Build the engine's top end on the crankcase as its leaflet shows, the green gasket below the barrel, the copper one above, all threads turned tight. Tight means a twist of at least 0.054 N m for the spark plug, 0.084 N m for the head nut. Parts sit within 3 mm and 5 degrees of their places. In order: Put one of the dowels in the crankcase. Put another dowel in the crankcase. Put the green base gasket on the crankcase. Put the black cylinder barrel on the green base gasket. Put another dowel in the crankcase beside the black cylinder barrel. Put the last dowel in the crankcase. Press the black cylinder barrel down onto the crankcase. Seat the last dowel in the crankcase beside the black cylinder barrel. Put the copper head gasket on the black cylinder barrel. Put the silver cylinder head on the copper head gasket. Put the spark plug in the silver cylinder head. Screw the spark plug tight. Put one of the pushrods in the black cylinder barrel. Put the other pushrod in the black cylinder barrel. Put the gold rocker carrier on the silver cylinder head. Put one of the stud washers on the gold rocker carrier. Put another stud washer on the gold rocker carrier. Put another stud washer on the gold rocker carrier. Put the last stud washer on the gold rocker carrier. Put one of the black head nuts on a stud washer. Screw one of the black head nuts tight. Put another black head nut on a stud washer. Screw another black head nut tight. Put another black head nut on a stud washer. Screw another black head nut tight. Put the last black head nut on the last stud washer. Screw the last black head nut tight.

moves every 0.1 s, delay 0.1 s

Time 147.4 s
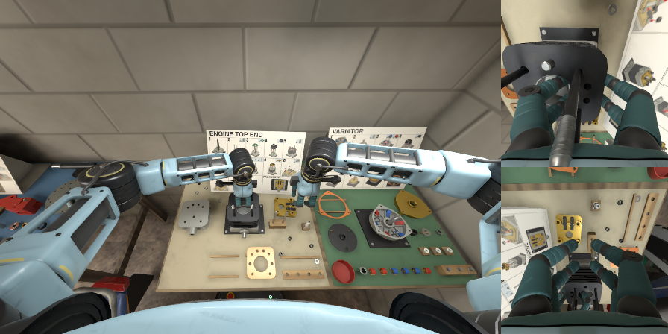C551 R541630320500600500501500400017t518484631i519517631m481516631r481484631e606557284 L491649330500600500497500600037t518529630i519475630m481474630r481527630e423577298 E500552

Lt501493499i500508498m500509498r500491498
Lt500489498i500515496m500516496r500484496
L501500499497504500500t500483495i500523492m500524492r500476492
L501499499497504500500i500524492m500525492
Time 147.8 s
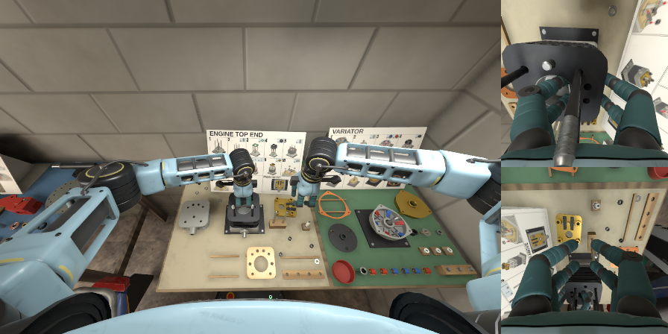C551 R541630320500600500501500400017t518484631i519517631m481516631r481484631e606557284 L491649330500600500496500600038t518529630i519475630m481474631r481528630e423577298 E500552

L501498499496504500500
L500497499r500476493
L500497499498503500500
L500497499
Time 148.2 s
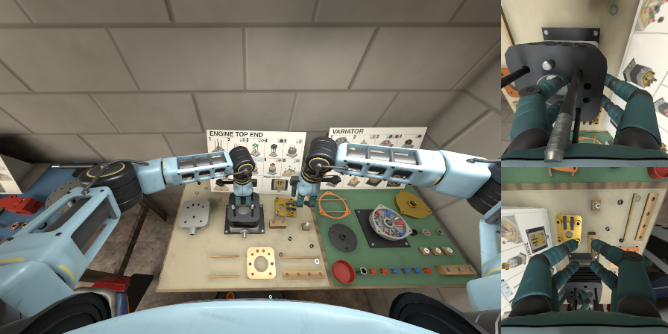C551 R541630320500600500501500400017t518484631i519517631m481516631r481484631e606557284 L491648330500600497497503600037t518528630i519475631m481475631r481527630e424577298 E500552

Lt501483496
hold
Li500524491m500524491r500476492
hold
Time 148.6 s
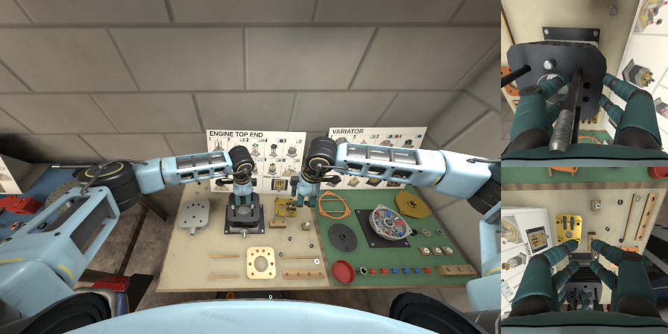C551 R541630320500600500501500400017t518484631i519517631m481516631r481484631e606557284 L491647330501600498495502600037t519528630i519475631m481475631r481527630e423577298 E500552

hold
Lt500486497i500519494m500519494r500481495
Lt500495500i500505499m500505499r500493499
Lt500500501i500497500m500497500r500501500
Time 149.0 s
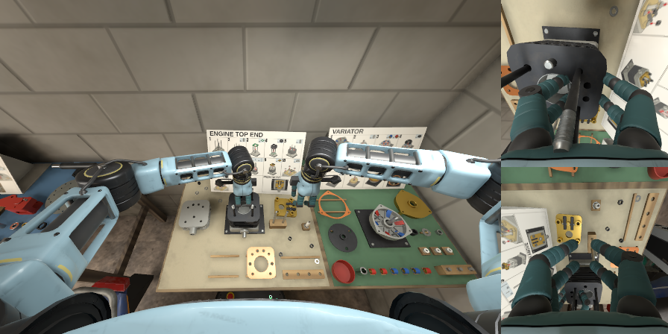C551 R541630320500600500501500400017t518484631i519517631m481516631r481484631e606557284 L491647330501600498495502600038t519529630i519475631m481474631r481527630e423577298 E500552

Lt500499500i500497500
hold
Lt499498500r500499501
L500500498t499494499i500510498m500509498r500491499
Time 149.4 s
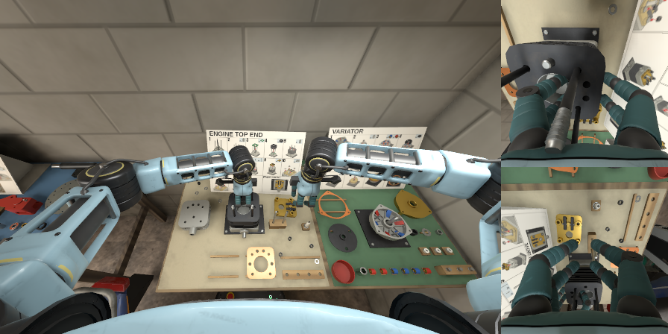C551 R541630320500600500501500400017t518484631i519517631m481516631r481484631e606557284 L491647330500600497498503600043t519531630i519471631m481471631r481531630e423577298 E500552

Lt500488498i500519495m500519495r500481496
Lt500483496i500527491m500526492r500474492
Lt500498500i500504499m500504499r500495499
Lt501492499i500511498m500511498r500488498
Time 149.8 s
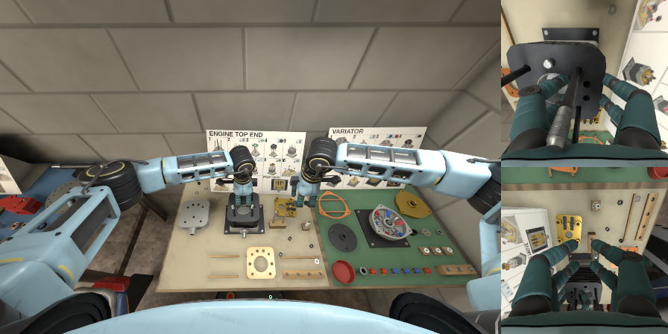C551 R541630320500600500501500400017t518484631i519517631m481516631r481484631e606557284 L491647330500600498497502600037t518528630i519476630m481474630r481527630e424576298 E500552

L500502498500502499500t501490498i500513497m500514497r500486497
L500503499501502499500t501490498i500512497m500513497r500486497
L500503498502502500500t500492499i500511498m500511498r500488498
L500503499502502500500t500494499i500508498m500508498r500491498
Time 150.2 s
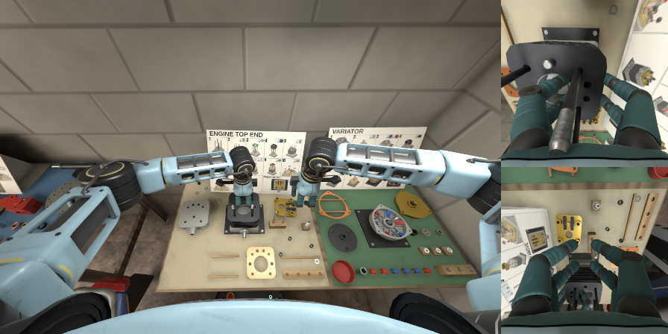C551 R541630320500600500501500400017t518484631i519517631m481516631r481484631e606557284 L491648330500600498497502600038t518529630i519475631m481474630r481528630e424577298 E500552

Lt500495500i500505499m500507499r500492499
Lm500506499r500493499
hold
L500501499i500506499
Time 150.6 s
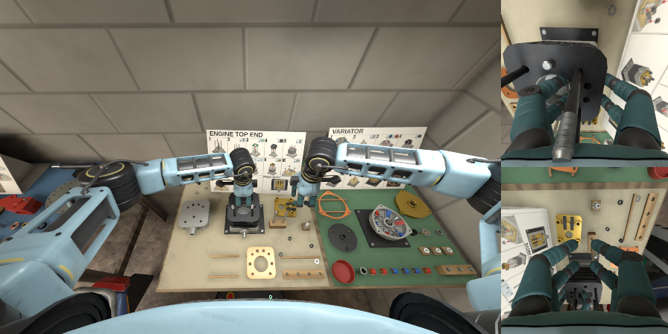C551 R541630320500600500501500400017t518484631i519517631m481516631r481484631e606557284 L491648330500600500496500600039t518530631i519474631m481473631r481528630e423577298 E500552

Lt501495499
hold
hold
Lt500494499i500508498m500509499r500491499
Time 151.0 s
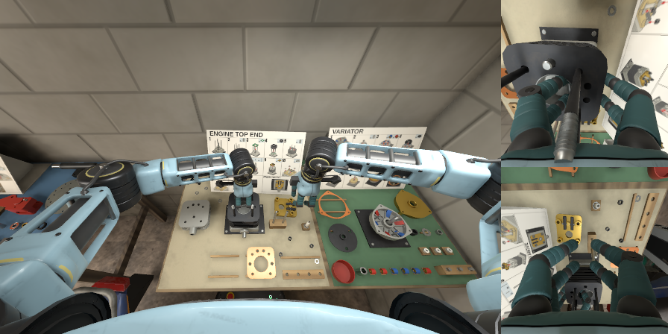C551 R541630320500600500501500400017t518484631i519517631m481516631r481484631e606557284 L491648330500600501496499600039t519529631i519474631m481473631r481528630e423577298 E500552

Li500507498m500507499r500492499
hold
Lt500495500i500506499r500494500
Li500504499m500506499r500494499
hold
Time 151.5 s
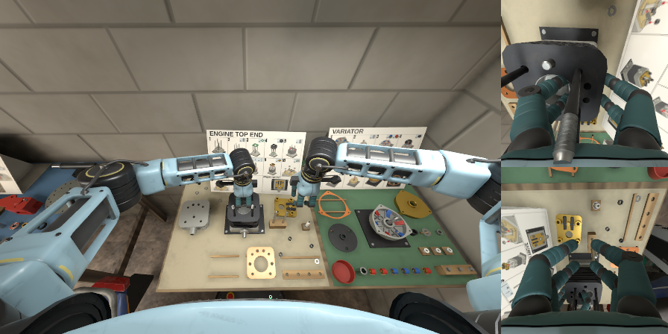C551 R541630320500600500501500400017t518484631i519517631m481516631r481484631e606557284 L491648330500600501496499600039t518529631i519474631m481472631r481528631e423577298 E500552

Lt501495499i500505499r500494499
Lt501496499i500503499m500504499r500495499
Li500505499m500506499
Lt500494499i500506499m500507499r500492499
Lt500493499i500510498m500511498r500490499
Lt500492499i500509498m500510498r500489499
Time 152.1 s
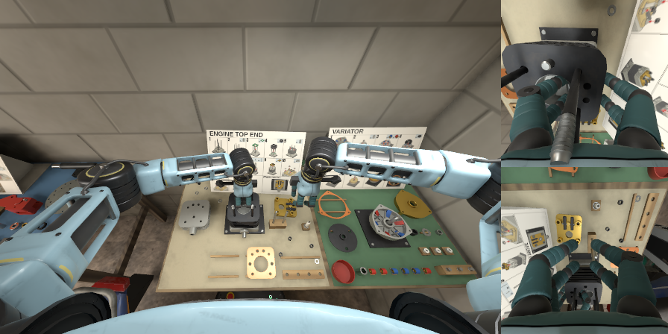C551 R541630320500600500501500400017t518484631i519517631m481516631r481484631e606557284 L491648330500600500497500600040t519530631i519473631m481472631r481529630e423577298 E500552

Li500509498r500491499
L500499498498503500500t500495500i500508499m500508499r500493499
L500498498497503499500t500496499i500504499m500505499r500495499
L500497499496503499500m500504499r500496499
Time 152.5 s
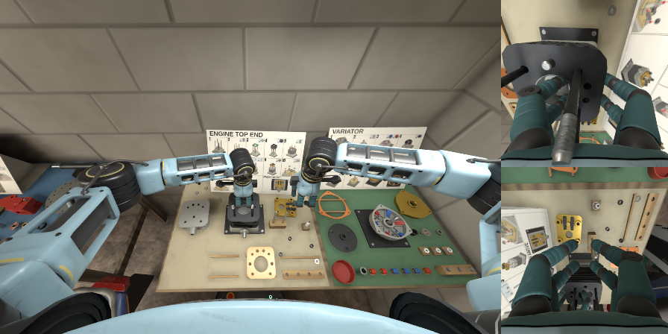C551 R541630320500600500501500400017t518484631i519517631m481516631r481484631e606557284 L491648330500600500496500600039t518529631i519474631m481473631r481528631e423577298 E500552

L500497499t501496499i500503499m500503499r500496499
L500497499497503500500t501494500i500507499m500507499r500492499
Lt501492499i500508498m500510498r500489498
Lt500492499i500511498m500511498
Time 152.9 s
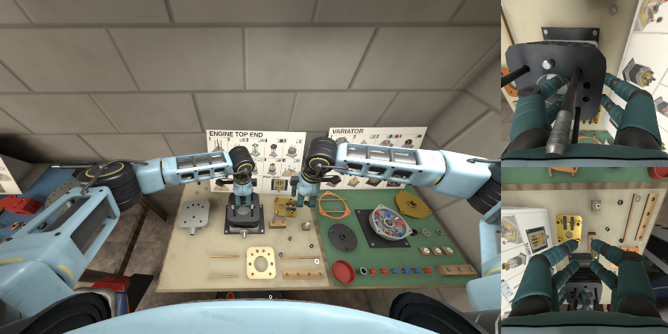C551 R541630320500600500501500400017t518484631i519517631m481516631r481484631e606557284 L491648330500600497497503600041t519530631i519473631m481472631r481529630e423577298 E500552

Li500510498
Lt500495499i500507498m500507498r500493499
Lt500496500i500503499m500505499r500494500
Li500505499
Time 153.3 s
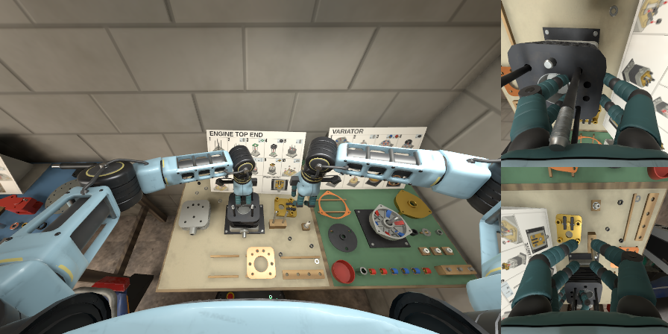C551 R541630320500600500501500400017t518484631i519517631m481516631r481484631e606557284 L491647330500600497496503600039t518529631i519474631m481473631r481528630e424577298 E500552

Li500506499m500506499
Lt500496499i500503499m500504499r500495499
Lt500499500i500499500m500501500r500499500
Lt500505500i500493500m500494500r500505500
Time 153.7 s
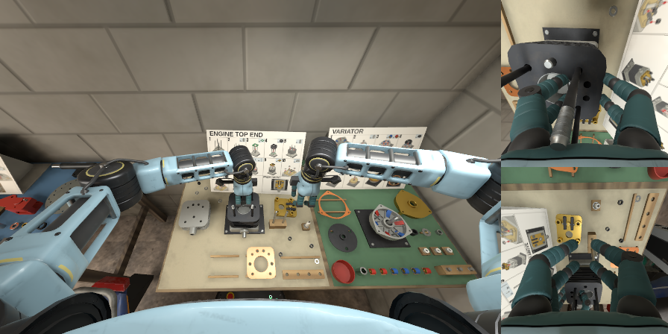C551 R541630320500600500501500400017t518484631i519517631m481516631r481484631e606557284 L491647330500600498496502600039t518530631i519474631m481473631r481528631e424576298 E500552

Lt500508500i500489500m500491500r500508500
Lt501505500m500491500
Li500494500m500494500
hold
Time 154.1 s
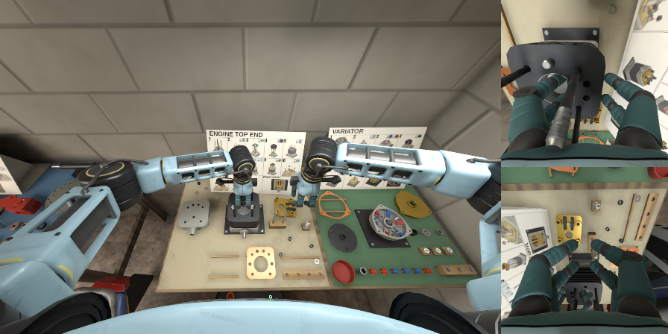C551 R541630320500600500501500400017t518484631i519517631m481516631r481484631e606557284 L491647329500600497499503600055t518536631i519466631m481466631r481535631e424577298 E500552

hold
L500496499
L500485499
R500500499500502500500 L496475499
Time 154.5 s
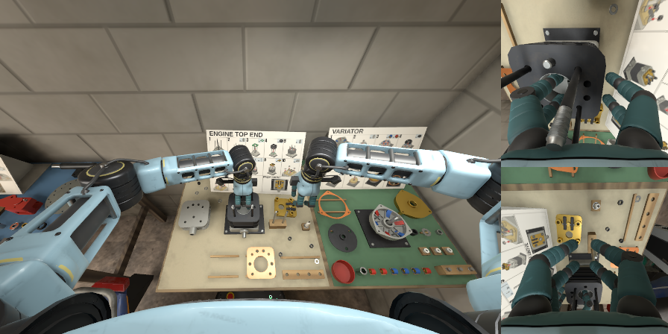C551 R541630320500600500501500400017t518484631i519517631m481516631r481484631e606557284 L491647329500600496499504600057t519537631i519463631m481463631r481537631e424576298 E500552

R503502500498507500500 L484467499
R506506500496514501500 L468469497t500492500i500508500m500508500r500492500
R510510501494522502500 L450482496t500488500i500512500m500512500r500488500
R512513503492528502500 L439494496498498498500t500488500i500512500m500512500r500488500
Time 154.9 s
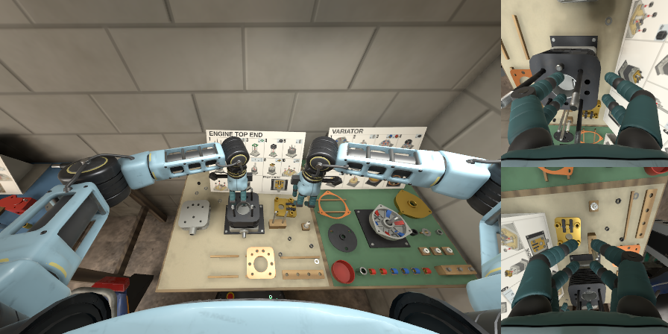C551 R542631320499600497492497400017t518484631i519517631m481516631r481484631e606558284 L485638329500600497499503600051t519534631i519466631m481466631r481534631e418573298 E500552

R512514504491533504500 L441503495493491495500t500488500i500512500m500512500r500488500
R510513504489535506500 L453507495489483490500t500489500i500512500m500512500r500488500
R505511504487534511500 L471509495486477487500t500497499i500505499m500505499r500496499
R499509504486532516500 L485510496484473485500t500498500i500502500m500501500r500499500
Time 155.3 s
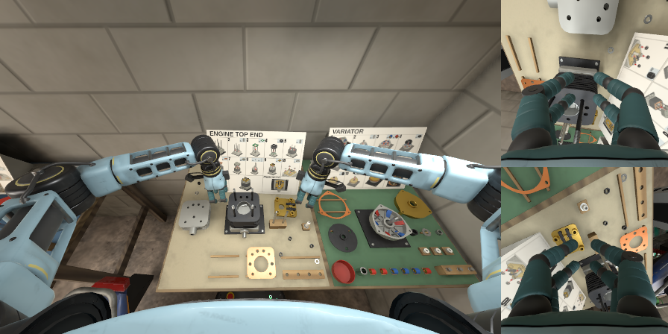C551 R546635321491599488457485411017t518484631i519517631m481516631r481484631e608560282 L468638328508599490488511599023t519519631i519480631m481480631r481520631e403571291 E500552

R494507504486530520500 L493510496483471484500t500498499i500503499m500502499r500498499
R490505505487529522500 L496510497483470483500t500494499i500508498m500508498r500493498
R488505504487528524500 L497510497483471483500t500497500i500503500m500504500r500496500
R487504503487528524500 L497510496483471483500i500502500m500502500r500498500
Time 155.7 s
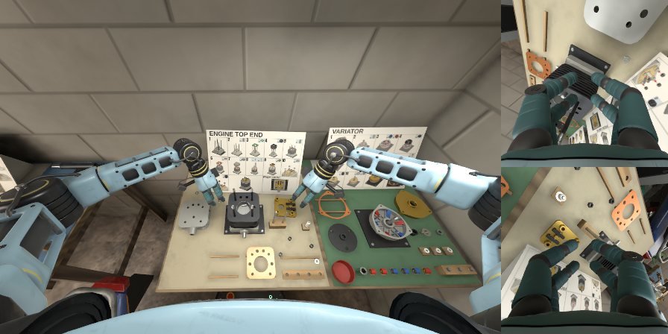C551 R543638323464591479436460435017t518484631i519516631m481516631r481484631e609564278 L466641326531592478461533586015t519516630i519484630m481484630r481517630e397575285 E500552

R487504503487528524500 L497510496483471483500i500498501m500498501r500502501
R486505503486528525500 L497510495483470483500t500499500i500502500m500501500r500499500
R486505503486528525500 L497511495483470483500t500501500i500499501m500499501r500501501
R485506502487528525500 L497511495483470483500m500500501r500500501
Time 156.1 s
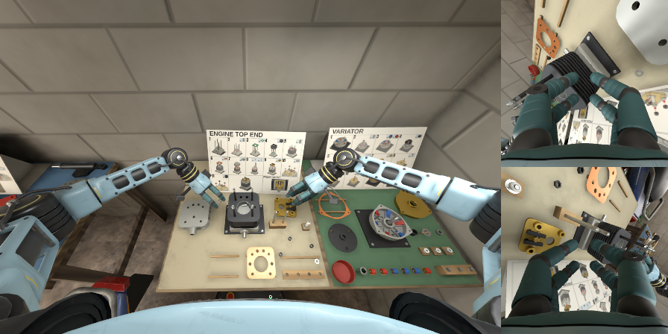C551 R538639324435574482434434464017t518484631i519516631m481516631r481484631e611569274 L466645325556579476445557561014t519515631i519485631m481484630r481516630e393579279 E500552

R482508501487528524500 L497511495483471483500
R476513500488525522500 L497511495484471483500
R464522497491518516500 L498510495484471483500
R454529494495511510500 L499511495484472484500
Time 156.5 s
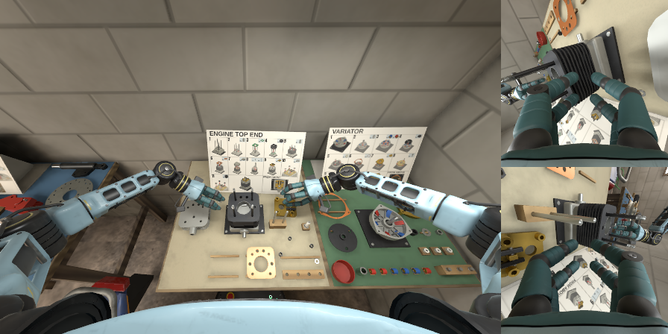C551 R531642325415552495448415494017t518484631i519516631m481516631r481484631e612575270 L466648324577562484443577529016t519517631i519484631m481484631r481516631e390584272 E500552

R453529492 L502512495486476486500t500499500
R459525493e479519512 L506512496490481489500
R468519495 L512511497
R478513497 L514510498497494497500
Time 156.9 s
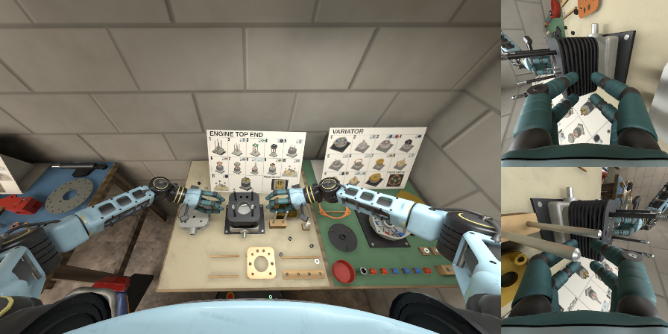C551 R517651324412547499453412500017t518484631i519516631m481516631r481484631e606584272 L467652324588548498452588503016t519516631i519484631m481484631r481516631e389588265 E500552

R487508498 L512507498
hold
hold
hold
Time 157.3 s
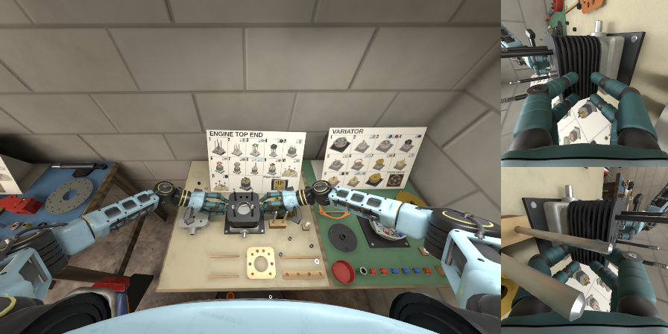C551 R512654324412547500453412500017t518484631i519516631m481516631r481484631e602586274 L470654323588547500453588499016t519516631i519484631m481484631r481516631e390590265 E500552

L500499499
hold
R498499499 L502499500
R496499499 L504499500
R494499499 L506499499
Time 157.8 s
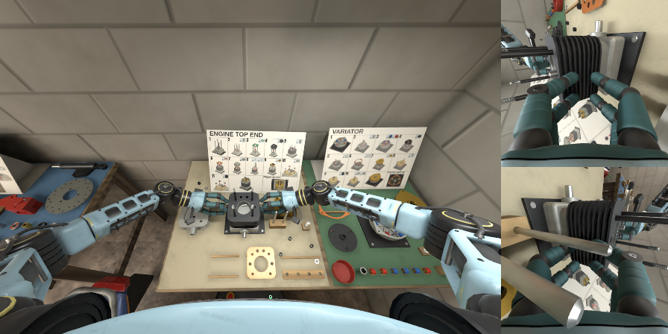C551 R512654324412547500453412500017t518484631i519516631m481516631r481484631e602586274 L471654323588547500453588499016t519516631i519484631m481484631r481516631e390590265 E500552

R494499499 L507499499
R493500499i500501501 L508499499i500499500
R493500499m500503501 L508500499
Rm500505502
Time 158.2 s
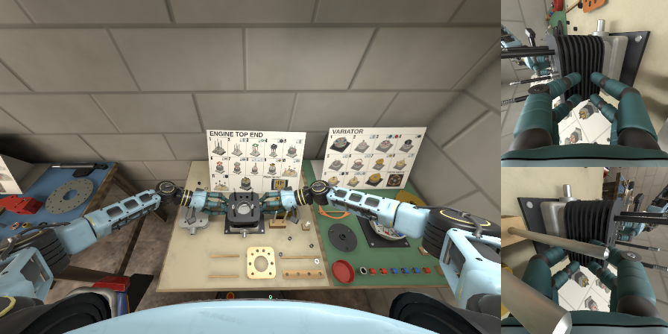C551 R511654324412547500453412500012t518484631i519512629m481512629r481484631e601587275 L472654324588547500453588499012t519516631i519488629m481488629r481516631e391591265 E500552

Ri500506503 Li500495502m500494502
hold
hold
R495499498i500506502 L505499498
R495498498 L505498498
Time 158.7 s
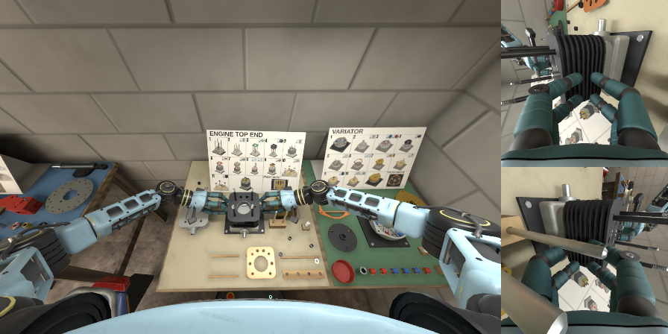C551 R511654324412547500453412500011t518484631i519511629m481511629r481484631e601587275 L472653324588547500453588499010t519516631i519489629m481489629r481516631e391591265 E500552

R495496498 L505496498
R495496498 L504496498i500494503
R495497498500500500500i500506503 L505497498
hold
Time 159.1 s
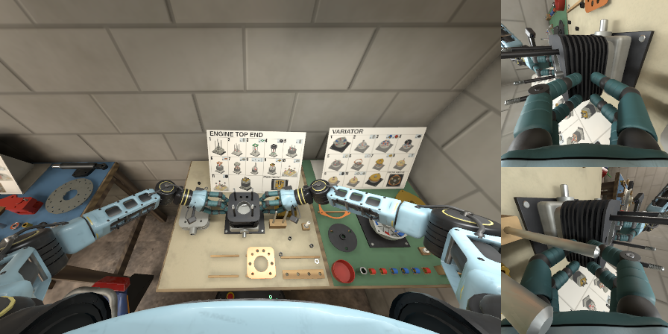C551 R510652324412547500453412500011t518484631i519511629m481511629r481484631e602586275 L472652324588547500453588499011t519516631i519489629m481489629r481516631e390590265 E500552

hold
hold
hold
R500501498 L498501499
R506501498 L491501498t500507501i500487503m500487503r500506500
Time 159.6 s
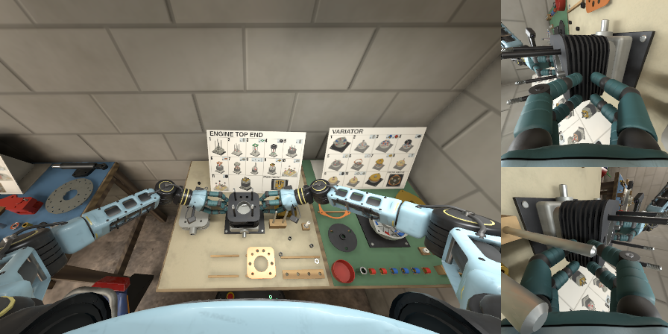C551 R510652324412547500453412500011t518484631i519511629m481511629r481484631e602586275 L472652324588547500453588499010t519516631i519489629m481489629r481516631e390590265 E500552

R510501498 L489502498501501496500t500518500i500475502m500475502r500518500
R512500499 L489502497501500491500t500529500i500465500m500465500r500529500
R510499499i500501500m500501500 L494503496501500486500t500528500i500469500m500469500r500529500
L499504495500500483500i500480499
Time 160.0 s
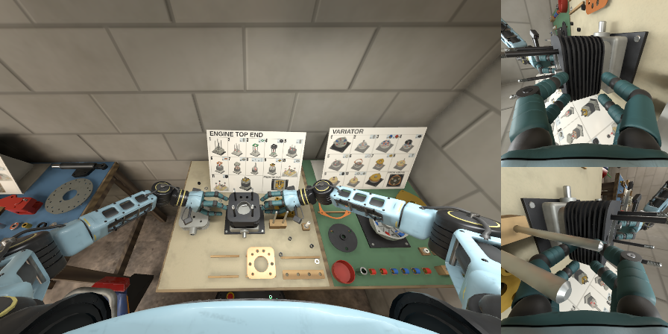C551 R513652323412547500453412500017t518484631i519516631m481517631r481484631e603585273 L469652323591542500458591500056t519536632i519464632m481464631r481535632e390590264 E500552

R503500499 L502504496500500481500m500491499
L503504496500500481500m500497500
L503504496500499481500i500499500
L504504495500499482500
